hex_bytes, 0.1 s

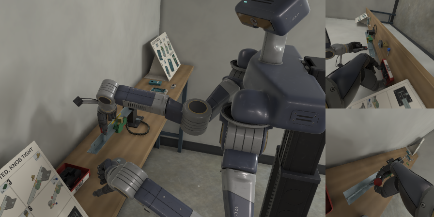R -206 585 988, 1 100 1, -27 0 96, 18, tips 15 30 124, 24 64 125, 5 63 125, -10 43 56, -22 42 51. L -162 608 679, -69 71 18, -23 2 -97, 20, tips 15 -22 124, 15 -71 125, 7 -44 74, -10 -40 66, -21 -39 59. Base. Camera 721, 2 44 90, 100 -5 0

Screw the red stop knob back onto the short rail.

800800800805809780F677E878D82D80A83581280183C821800800800800800800800800800800800800C9A800800800800800800800800800800800800800800800800800800
